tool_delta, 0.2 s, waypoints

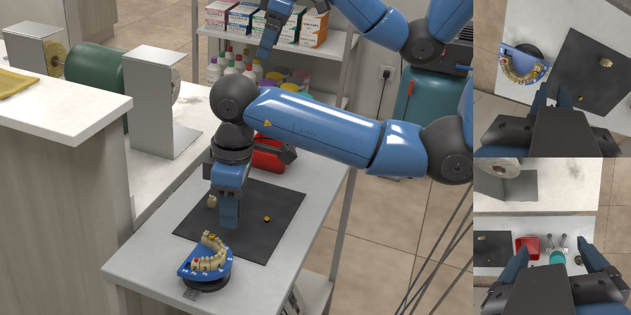R 86 399 1107, -24 97 6, 25 0 97, 94. L 9 550 674, 0 100 0, 21 0 98, 21. Base. Camera 632, 2 54 84, 100 -4 0

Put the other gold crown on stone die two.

R500500500 L477549509499500500500 B500500500
